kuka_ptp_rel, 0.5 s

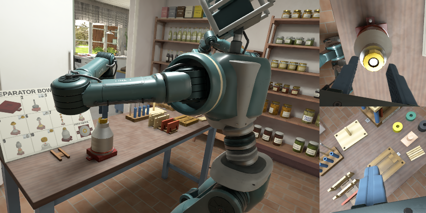R joints 133 75 -99 131 -96 103 79, 388 -345 366, 50 -28 -82, -49 -87 0, 0. L joints 74 59 -66 115 -94 103 123, 411 262 189, 1 1 -100, 94 -35 0, 46. Torso joints 348. Base. Camera -257 727 470, 61 -74 -28, -75 -65 10

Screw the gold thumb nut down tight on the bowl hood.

R: PTP_REL {A1 0.05, A2 -0.11, A3 0.05, A4 -0.16, A5 0.09, A6 0.06, A7 -0.06}
R: GRIP(3.6)
L: PTP_REL {A1 11.62, A2 7.64, A3 -0.05, A4 2.91, A5 11.24, A6 5.78, A7 -1.71}
SET_torso({t1 -1.0})
